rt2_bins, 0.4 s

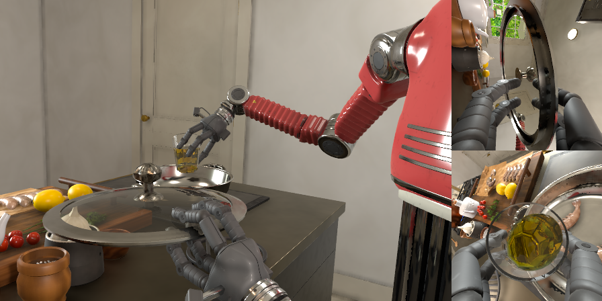R 383 -698 157, 70 19 -69, -31 -79 -53, 64, tips 19 -40 146, 18 40 146, -18 39 146, -18 -37 146. L 490 -60 174, 46 -80 39, -19 34 92, 18, tips 18 17 146, 18 -18 146, -18 -17 146, -18 17 146. Camera 589 512 379, -26 -95 -17, -97 25 4

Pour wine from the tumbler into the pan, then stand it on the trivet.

0 132 129 126 165 136 102 155 128 128 128 128 128 128 128 128 128 128 128 128 128 128 128 128 128 128 248 128 128 128 128 128 128 128 128 128 128 128 128
